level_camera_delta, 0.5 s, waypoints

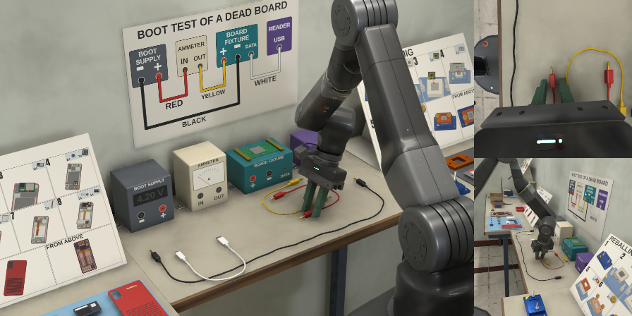R 156 953 1502, -27 94 -21, -62 0 78, 24. Camera 968, -1 47 88, 100 3 0

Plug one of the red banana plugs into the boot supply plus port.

R500489500500500500476
